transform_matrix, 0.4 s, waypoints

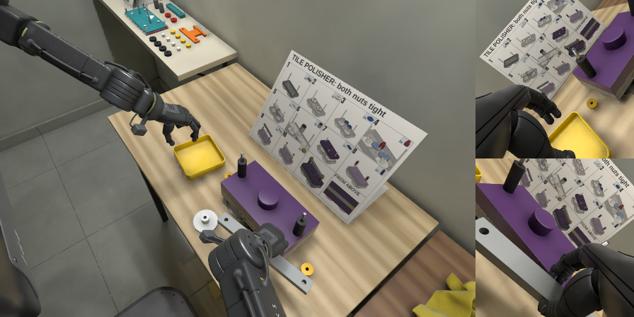R 399 -87 108, 0 -1 -100, 98 22 0, 23, tips 13 22 104, 20 58 105, 6 58 105, -9 35 47, -18 35 43. L 403 242 171, 0 0 -100, -97 26 0, 43, tips 12 -12 105, 20 -67 105, 5 -67 105, -8 -34 56, -18 -33 50. Base. Camera 213 -239 724, 38 49 -79, 80 -60 0
right matrix: -0.216 0.976 -0.001 0.399 0.976 0.216 -0.009 -0.087 -0.009 -0.003 -1.000 0.108; gripper: 0.023; thumb: 0.013 0.022 0.104; index: 0.020 0.058 0.105; middle: 0.006 0.058 0.105; ring: -0.009 0.035 0.047; little: -0.018 0.035 0.043
left matrix: -0.259 -0.966 -0.001 0.403 -0.966 0.259 0.000 0.242 0.000 0.001 -1.000 0.171; gripper: 0.043; thumb: 0.012 -0.012 0.105; index: 0.020 -0.067 0.105; middle: 0.005 -0.067 0.105; ring: -0.008 -0.034 0.056; little: -0.018 -0.033 0.050
base: 0.000 0.000 0.000

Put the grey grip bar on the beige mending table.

right matrix: -0.252 0.968 -0.005 0.378 0.968 0.252 -0.014 -0.106 -0.012 -0.009 -1.000 0.021; gripper: 0.008; thumb: 0.015 0.041 0.098; index: 0.019 0.047 0.103; middle: 0.005 0.048 0.101; ring: -0.009 0.036 0.047
left matrix: -0.259 -0.966 0.000 0.403 -0.966 0.259 0.001 0.242 -0.001 0.000 -1.000 0.171; thumb: 0.012 -0.011 0.104; index: 0.020 -0.066 0.105; little: -0.017 -0.033 0.050
